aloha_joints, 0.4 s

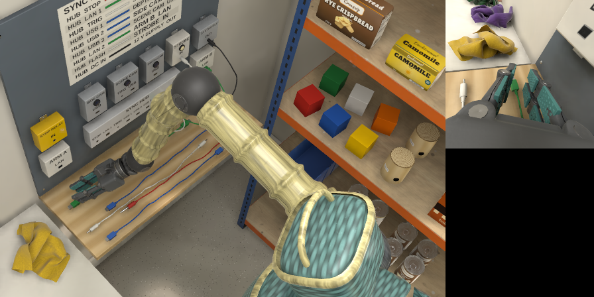R joints 108 2 2 92 -70 48 17, 847 -50 64, 44 72 -54, 85 -52 0, 26. Torso joints 784. Base. Camera 41 466 1696, 30 -48 -82, -76 -65 11
[1.886, 0.030, 0.041, 1.601, -1.227, 0.838, 0.300, 0.23, 0.784, 0.000, 0.000, 0.000]

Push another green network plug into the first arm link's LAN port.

[1.814, 0.032, 0.000, 1.442, -1.528, 0.997, 0.431, 0.23, 0.784, 0.000, 0.000, 0.000]
